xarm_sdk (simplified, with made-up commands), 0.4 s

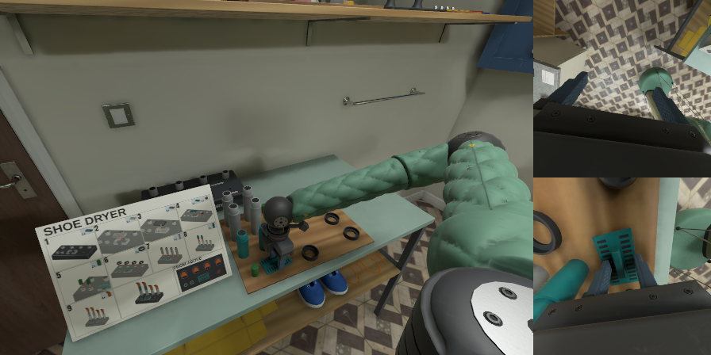R 505 -361 29, 0 0 -100, -99 10 0, 40. L 527 693 540, 0 0 -100, 0 -100 0, 110. Base. Head -35 33. Camera 130 -50 665, 68 -49 -54, -58 -81 0
right.set_servo_cartesian([505.4, -361.3, 28.8, -179.9, -0.3, -95.8])
right.set_gripper_position(308)
left.set_servo_cartesian([527.1, 693.1, 540.4, 179.9, 0.2, 0.0])
left.set_gripper_position(850)
base.move(0.0, 0.0, 0.0)
head.move(-35.5, 32.6)

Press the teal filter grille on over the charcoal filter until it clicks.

right.set_servo_cartesian([505.3, -361.2, 28.3, -179.7, 0.1, -95.8])
right.set_gripper_position(0)
left.set_servo_cartesian([527.3, 693.1, 540.4, 179.9, 0.2, 0.0])
head.move(-35.4, 32.6)
